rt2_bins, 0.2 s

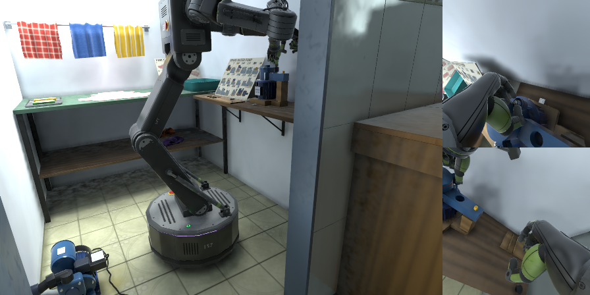R 473 -185 1036, 0 0 -100, 99 13 0, 23, tips 17 21 106, 17 73 107, 6 44 74, -10 40 66, -21 39 60. L 581 83 966, 0 0 -100, -54 -84 0, 7, tips 17 -31 106, 18 -63 107, 7 -44 71, -10 -40 63, -21 -40 57. Base. Camera -329 -1296 1027, 35 88 -32, 93 -38 -3

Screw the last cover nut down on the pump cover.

0 128 128 128 128 128 128 192 128 128 128 128 128 128 128 128 128 128 128 128 128 128 128 127 127 128 128 128 203 250 128 128 128 128 130 128 128 128 129 128 128 129 128 128 129 128 128 128
